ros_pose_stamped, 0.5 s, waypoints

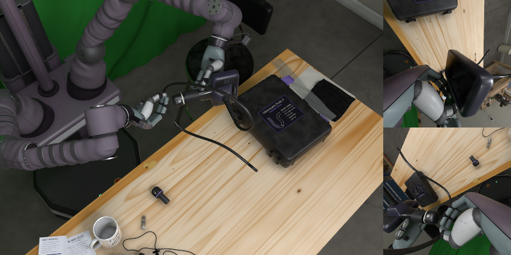R 564 163 416, -21 97 -8, 18 -4 -98, 0, tips 16 33 136, 22 46 137, 5 45 136, -9 32 68, -22 32 60. L 621 265 413, 32 -95 -4, -12 -8 99, 27, tips 20 -21 139, 21 -66 142, 4 -62 141, -12 -50 135, -27 -57 121. Camera 1139 -265 1428, -37 35 -86, 68 73 1
right_pose: {position: {x: 0.5642, y: 0.1626, z: 0.4163}, orientation: {x: -0.721, y: -0.140, z: 0.013, w: 0.679}}
right_gripper: {position: 0.0000}
right_thumb: {thumb_x: 0.0161, thumb_y: 0.0328, thumb_z: 0.1360}
right_index: {index_x: 0.0219, index_y: 0.0458, index_z: 0.1368}
right_middle: {middle_x: 0.0054, middle_y: 0.0452, middle_z: 0.1362}
right_ring: {ring_x: -0.0091, ring_y: 0.0324, ring_z: 0.0679}
right_little: {little_x: -0.0221, little_y: 0.0320, little_z: 0.0605}
left_pose: {position: {x: 0.6212, y: 0.2648, z: 0.4134}, orientation: {x: 0.717, y: 0.067, z: 0.157, w: 0.676}}
left_gripper: {position: 0.0271}
left_thumb: {thumb_x: 0.0204, thumb_y: -0.0215, thumb_z: 0.1386}
left_index: {index_x: 0.0213, index_y: -0.0656, index_z: 0.1424}
left_middle: {middle_x: 0.0039, middle_y: -0.0616, middle_z: 0.1411}
left_ring: {ring_x: -0.0121, ring_y: -0.0503, ring_z: 0.1347}
left_little: {little_x: -0.0272, little_y: -0.0570, little_z: 0.1207}

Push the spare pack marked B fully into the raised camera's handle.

right_pose: {position: {x: 0.5623, y: 0.1626, z: 0.4198}, orientation: {x: -0.723, y: -0.144, z: 0.022, w: 0.675}}
right_gripper: {position: 0.0033}
right_thumb: {thumb_x: 0.0152, thumb_y: 0.0317, thumb_z: 0.1391}
right_index: {index_x: 0.0235, index_y: 0.0519, index_z: 0.1404}
right_middle: {middle_x: 0.0062, middle_y: 0.0518, middle_z: 0.1404}
right_ring: {ring_x: -0.0091, ring_y: 0.0317, ring_z: 0.0705}
right_little: {little_x: -0.0221, little_y: 0.0320, little_z: 0.0627}
left_pose: {position: {x: 0.6212, y: 0.2644, z: 0.4146}, orientation: {x: 0.717, y: 0.065, z: 0.160, w: 0.675}}
left_gripper: {position: 0.0121}
left_thumb: {thumb_x: 0.0184, thumb_y: -0.0655, thumb_z: 0.1206}
left_index: {index_x: 0.0186, index_y: -0.0301, index_z: 0.1255}
left_middle: {middle_x: 0.0050, middle_y: -0.0447, middle_z: 0.1332}
left_ring: {ring_x: -0.0121, ring_y: -0.0523, ring_z: 0.1357}
